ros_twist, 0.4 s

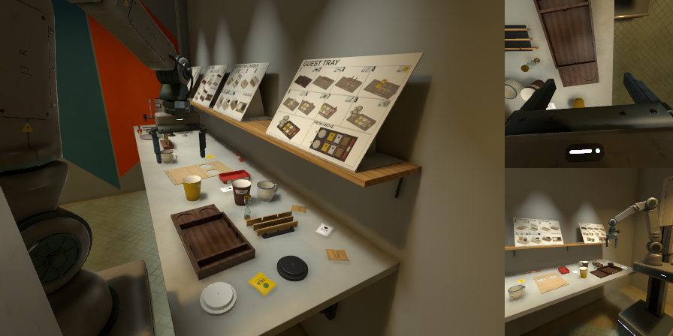R 351 -261 1044, 0 0 -100, 0 100 0, 110. Base. Camera -308 -152 1264, 83 -42 -37, -45 -89 2

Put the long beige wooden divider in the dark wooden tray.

twist: {linear: {x: 0.000, y: 0.000, z: 0.000}, angular: {x: 0.00, y: 0.00, z: 0.00}}
gripper: {position: 0.110}
cmd_vel: {linear: {x: -0.181, y: 0.000}, angular: {z: 0.000}}
